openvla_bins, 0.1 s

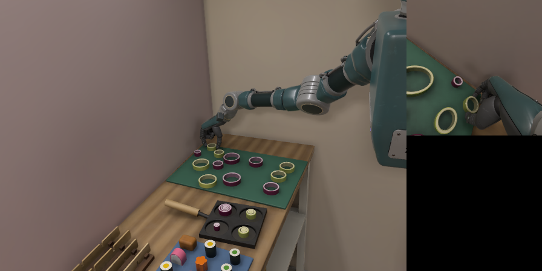R 34 38 1369, 8 89 44, -89 -14 44, 22, tips 15 21 125, 15 73 126, 6 44 73, -10 40 65, -21 39 59. Base. Camera 660, -9 -90 -43

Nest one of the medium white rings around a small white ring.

128 125 126 128 128 128 54 128 128 128 128 128 128 128 128 128 128 128 128 128 128 128 128 128 128
